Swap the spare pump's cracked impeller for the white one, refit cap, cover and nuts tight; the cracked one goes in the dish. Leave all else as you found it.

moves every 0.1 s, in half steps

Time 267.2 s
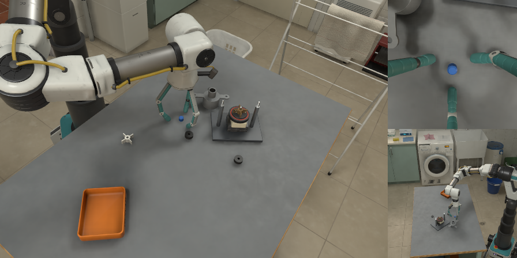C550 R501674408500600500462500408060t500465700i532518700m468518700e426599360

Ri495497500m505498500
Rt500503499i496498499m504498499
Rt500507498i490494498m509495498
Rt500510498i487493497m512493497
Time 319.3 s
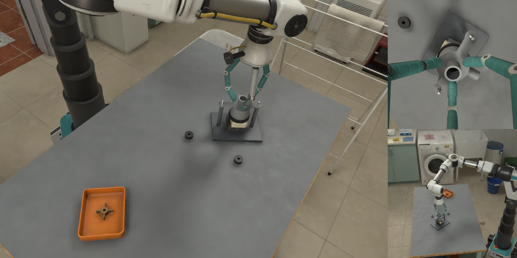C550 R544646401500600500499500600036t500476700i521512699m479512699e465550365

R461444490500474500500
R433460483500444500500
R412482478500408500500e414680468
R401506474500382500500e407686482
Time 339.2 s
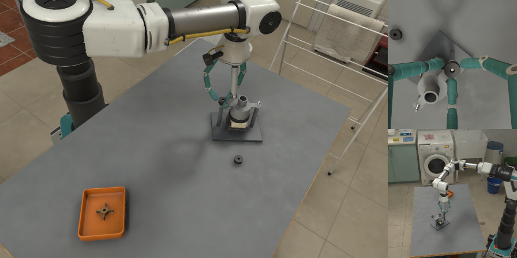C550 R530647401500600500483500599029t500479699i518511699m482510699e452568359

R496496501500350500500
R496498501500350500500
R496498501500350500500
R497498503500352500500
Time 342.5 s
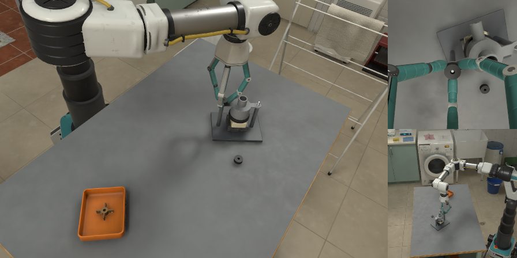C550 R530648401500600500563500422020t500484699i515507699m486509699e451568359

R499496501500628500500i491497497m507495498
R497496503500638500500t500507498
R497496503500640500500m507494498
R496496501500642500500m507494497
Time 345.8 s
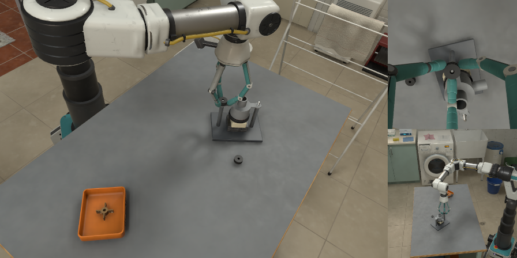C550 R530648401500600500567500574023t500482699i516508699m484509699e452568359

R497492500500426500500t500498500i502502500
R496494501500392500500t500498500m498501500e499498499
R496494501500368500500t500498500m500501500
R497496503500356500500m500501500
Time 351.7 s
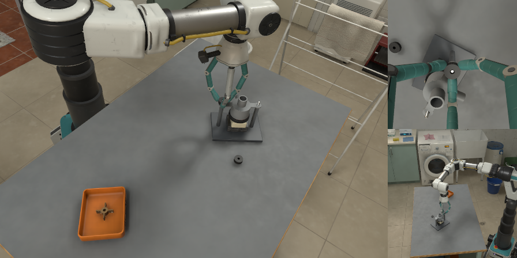C550 R530648401500600500514500599020t500484699i513508699m486508699e452568359

R499496501501640499500
R497498503500618500500
R497498503500578500500
hold
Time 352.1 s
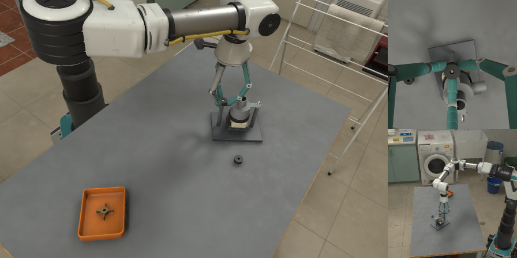C550 R530648401500600500567500574020t500484699i513508699m485508699e452568359

R499496501
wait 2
Rt500507498i492497497m507493497
Rt500502499i497499499m502498499
Rt500499500i501500500m499500500
Rt500499500i501501500m499501500
Rt500498500i501501500m498501500
Rt500498500i502502500m498501500
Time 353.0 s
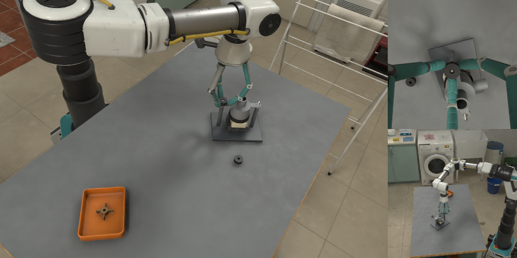C550 R530648401500600500569500572024t500481699i515509699m484509699e452568359

Rt500495500i504503500m495502500
Ri505503500m496502500
Rm497502500
Rt500499500
R496494501t500499500
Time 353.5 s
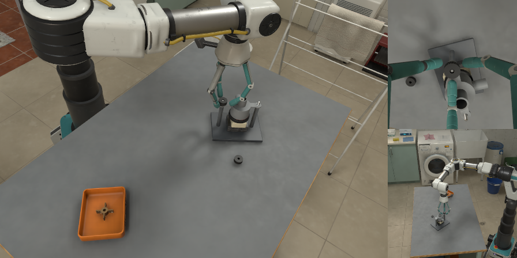C550 R530648401500600500569500572035t500476699i520512699m479512699e452568359

R496476501
R497458497499494499500
R505456482499474499500
R513468464500448500500
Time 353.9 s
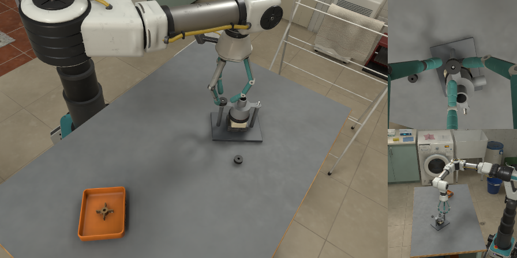C550 R530644401500600500567500575035t500476699i520512699m479512699e451569359

R521490446500414500500
R526508436500388500500
R527520432500370500500
R524528432499362499500e506490500
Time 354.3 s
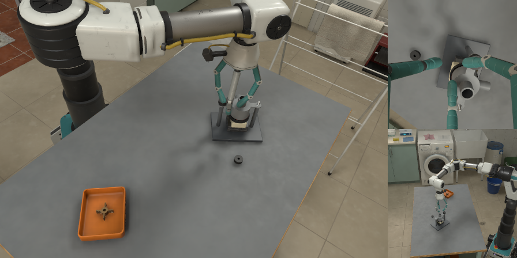C550 R534644391500600500519500598035t500476699i520512699m479512699e451569359

R526534433499360499500e507486502
R524540435499360499500
R523546439499360499500
R521548443499358499500
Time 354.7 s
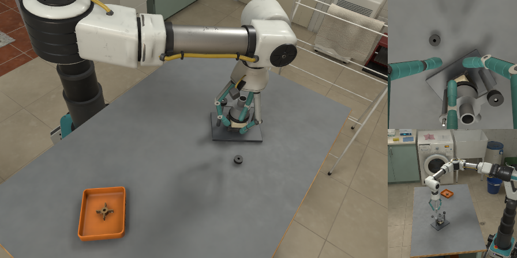C550 R539650380500600500445499583035t500476699i520512699m479512699e452567359

R516550450499358499500
R513550458499360499500
R509548468499360499500
R508544476499366499500
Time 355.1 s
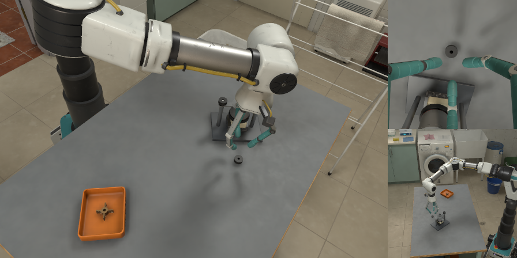C550 R542659373500600500402500521035t500476699i520512699m479512699e455564360

R503538486500388500500
R500532492501416499500
R497520497501450499500
hold
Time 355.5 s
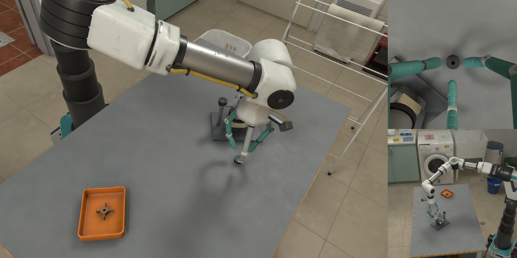C550 R543665371500600500405500468035t500476699i520512699m479512699e458562362

hold
hold
hold
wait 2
R493494501
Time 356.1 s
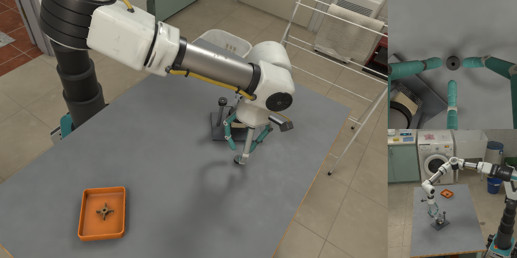C550 R543666371500600500406500465036t500476699i520512699m479512699e458562361

hold
hold
hold
hold
R494512503
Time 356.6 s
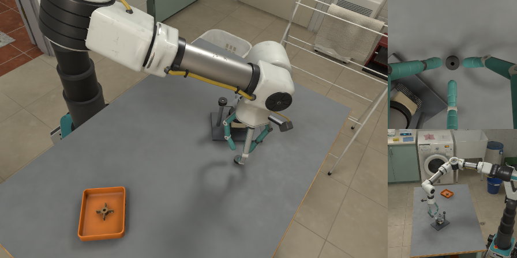C550 R543666370500600500406500465036t500476699i520512699m479512699e458562361

R493528504
R494538503
R494536503
R496526501499500499500
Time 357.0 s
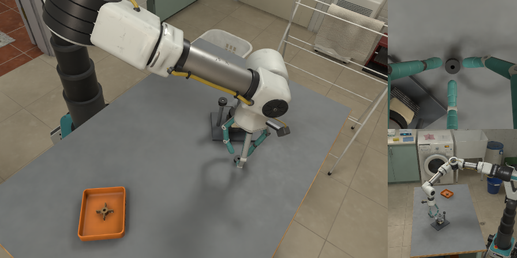C550 R543671371500600500406500465035t500476699i520512699m479512699e461560363

R494516500e519486512
R496506501
hold
hold
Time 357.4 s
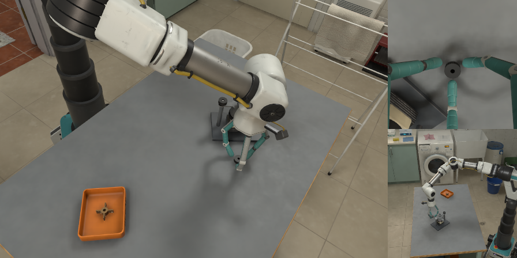C550 R543673371500600500406500465036t500476699i520512699m479512699e462559364

hold
hold
Rt500505500i497498500m504498500
hold
hold
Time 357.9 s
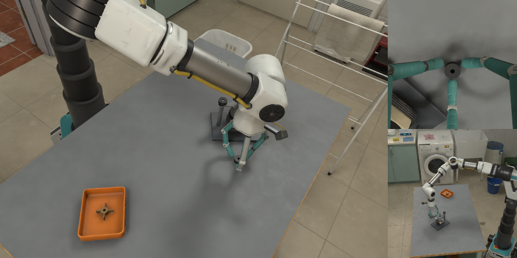C550 R543674371500600500406500465029t500479699i518511699m482510699e462559363

Rt500505500i497498500m504498500
Ri497498500m504498500
Rt500505500
Rt500499500i497498500m499500500
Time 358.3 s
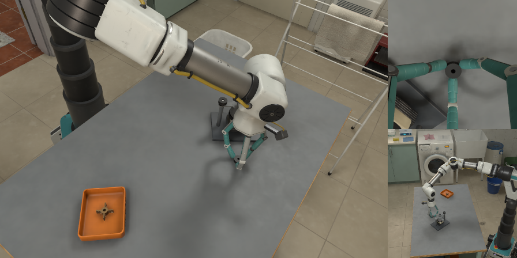C550 R543674371500600500406500465022t500484700i516510699m485509700e462559363

Rt500503499i497498499m504497499
Rt500507497i492495497m509494496
Ri493496498m510495497
R494490503500498500500t500507498m508495497
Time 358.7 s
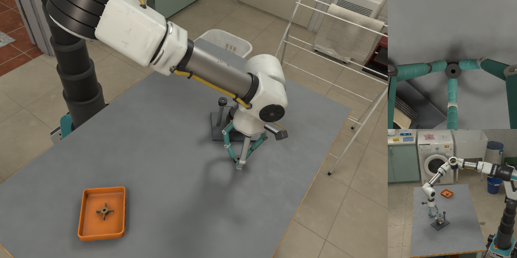C550 R543674371500600500406500465020t500484699i515509699m486509699e462559363

R494480503500494500500i493496498
R496464504500476500500i492495497
R497450508500446500500
R501436516500412500500
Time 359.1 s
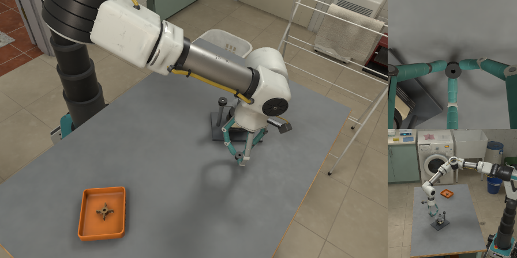C550 R543669371500600500414500449020t500484699i515509699m486508699e460560362

R504424526500388500500m509495497
R510416540500374500500t500507498
R516412553499366501500t500508498i491494497m510494497
R521414565499364501500t500509497i490493496m511493496
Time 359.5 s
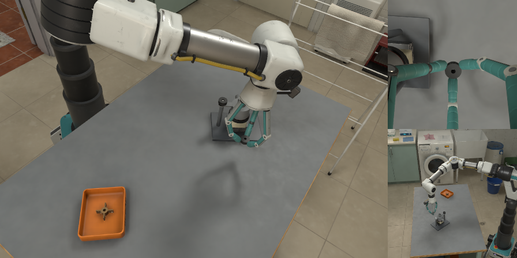C550 R545656377500600500466500406020t500485699i515509699m486509699e459560362

R526418573499364501500i489493496
R527426581500364500500
R527434583501364501500
R526446582501364501500e548456535
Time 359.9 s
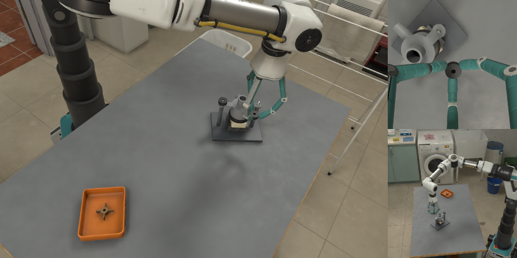C550 R550645390500600500540500408020t500485699i515509699m486509699e465551366

R528458578500364500500
R522476569501376499500
R517494555501400499500
R510504537501432499500
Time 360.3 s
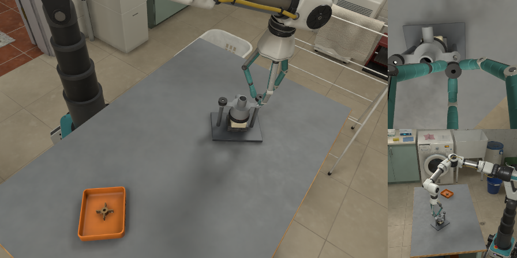C550 R554642400500600500587500451020t500485699i515509699m486509699e472545371

R505506520
R500502508500484500500
hold
hold
